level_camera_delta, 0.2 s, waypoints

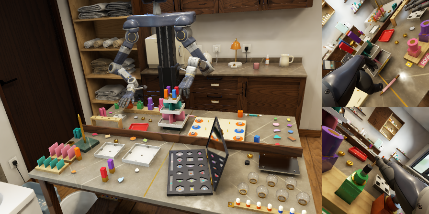R -280 712 1598, -8 88 -46, -16 -47 -87, 30, tips 56 103 74, 27 144 97, 4 153 102, -17 144 97, -40 123 85. L 93 620 1510, 2 100 -2, 66 1 76, 47, tips 15 -16 125, 24 -77 126, 6 -77 126, -10 -40 66, -22 -39 60. Base. Camera 752, -4 40 91, 100 9 0

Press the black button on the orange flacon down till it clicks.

R499507499499500500499t501500500m500500500l500500500 L500500500500500500501t500500500i500500500m500500500r500500500l500500499 B500500500
